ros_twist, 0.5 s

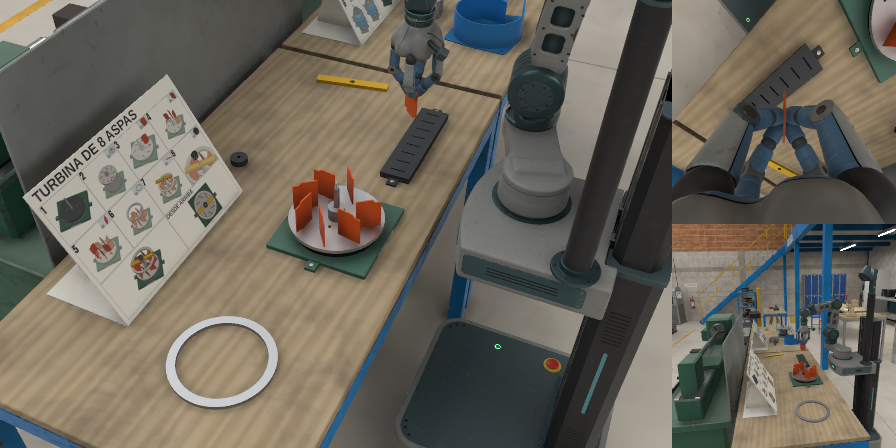R 366 -128 194, 1 -1 -100, 100 7 1, 3, tips 0 -10 158, 12 0 157, 0 12 157, -11 0 157. Base. Camera -61 1186 1070, 31 -66 -68, -91 -42 -1

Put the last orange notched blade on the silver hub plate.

twist: {linear: {x: 0.006, y: 0.282, z: 0.002}, angular: {x: 0.02, y: 0.00, z: -1.40}}
gripper: {position: 0.000}
thumb: {thumb_x: 0.000, thumb_y: 0.000, thumb_z: 0.000}
index: {index_x: 0.000, index_y: 0.000, index_z: 0.000}
middle: {middle_x: 0.000, middle_y: 0.000, middle_z: 0.000}
ring: {ring_x: 0.000, ring_y: 0.000, ring_z: 0.000}
cmd_vel: {linear: {x: 0.000, y: 0.000}, angular: {z: 0.000}}
